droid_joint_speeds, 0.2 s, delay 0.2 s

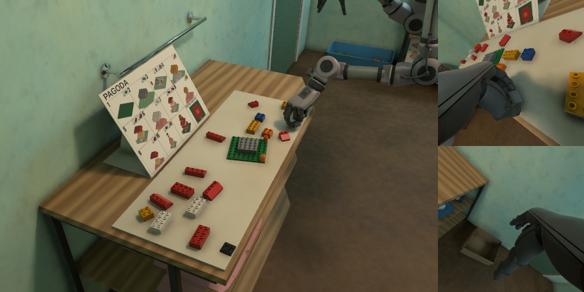R joints -6 6 135 0 -91 0, 401 -303 993, 1 -10 -100, 100 1 1, 96, tips 15 -12 123, 26 105 124, 5 106 125, -16 106 122, -40 102 103. L joints -15 5 98 -28 -63 63, 361 379 788, 0 0 -100, -61 -79 0, 34, tips 15 -21 124, 23 -71 125, 5 -70 125, -11 -40 66, -27 -38 59. Torso joints 534. Base. Camera 98 1632 1583, 34 -73 -59, -91 -42 0

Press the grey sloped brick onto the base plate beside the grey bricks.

[0.00, 0.00, 0.00, 0.00, 0.00, 0.00, 0.00, 0.000, 0.000, 0.000, 0.000, 0.000, 0.000, 0.000, 0.000, 0.000, 0.000, 0.000, 0.000, 0.000, 0.000, 0.000, 0.00, 0.00, 0.00, 0.00, 0.00, 0.00, 0.71, 0.000, 0.013, 0.001, -0.001, 0.013, 0.000, 0.000, -0.017, 0.001, 0.000, 0.000, 0.000, 0.000, 0.000, 0.000, 0.000, 0.000, 0.000, 0.00]
